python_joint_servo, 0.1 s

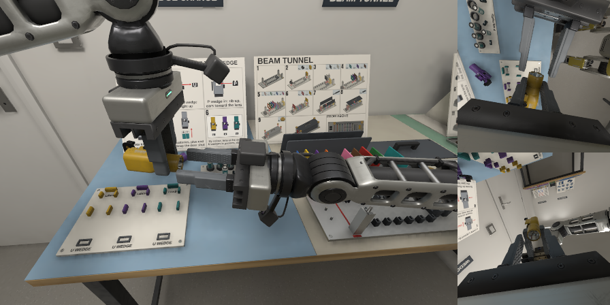R joints 74 54 -88 131 69 4 7, 366 26 198, 23 97 2, -97 23 -1, 42. L joints 108 26 -82 104 110 -101 -22, 375 62 205, 0 0 -100, -97 23 0, 28. Torso joints 368. Base. Camera 127 -9 396, 80 -9 -59, -11 -99 0
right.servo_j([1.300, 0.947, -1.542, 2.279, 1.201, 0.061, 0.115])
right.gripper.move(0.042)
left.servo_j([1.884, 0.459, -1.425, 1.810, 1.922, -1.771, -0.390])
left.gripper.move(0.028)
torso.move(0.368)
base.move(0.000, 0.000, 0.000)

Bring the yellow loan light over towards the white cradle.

right.servo_j([1.182, 0.889, -1.409, 2.260, 1.214, -0.021, 0.074])
left.gripper.move(0.017)
